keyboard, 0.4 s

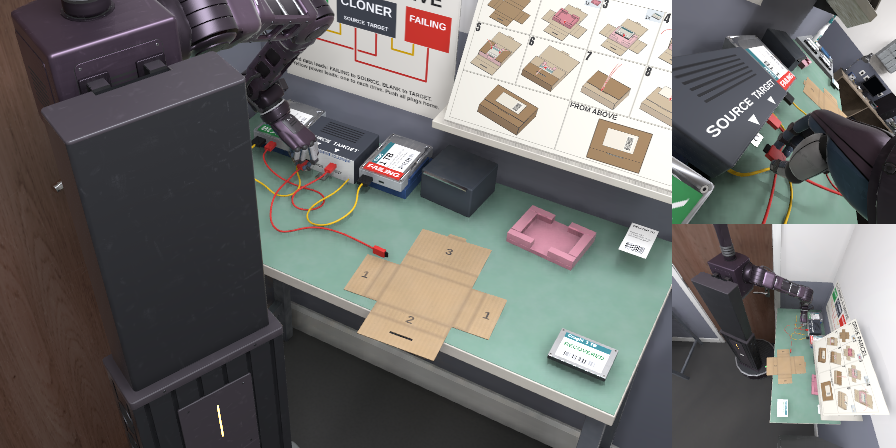R -87 1088 1433, -1 100 -1, 85 0 -52, 11, tips 12 28 104, 20 51 105, 4 51 105, -9 36 47, -18 35 43. Base. Camera 1138, -1 66 75, 100 1 0

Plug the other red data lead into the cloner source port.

> d1 f4 w1 x11
